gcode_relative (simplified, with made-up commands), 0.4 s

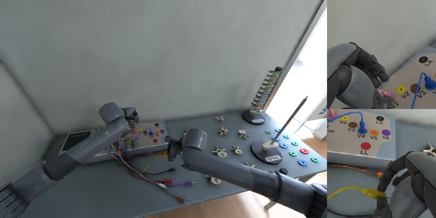R 513 -13 100, -21 40 -89, 97 -5 -25, 0, tips 17 34 107, 25 57 109, 6 45 64, -14 43 56. L 657 173 175, 16 -11 -98, -99 0 -16, 24, tips 17 -26 124, 25 -66 125, 6 -67 125, -13 -40 67. Base. Camera 137 2 667, 80 2 -61, 3 -100 0

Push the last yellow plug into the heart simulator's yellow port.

T1 G91 G1 X21.0 Y20.6 Z23.3 A10.5 B4.5 C3.1 S0.0
T2 G91 G1 X-42.2 Y-25.8 Z23.1 A-14.3 B-5.3 C-1.0 S22.7
T2 M100 (thumb) 0.0 -1.1 0.4
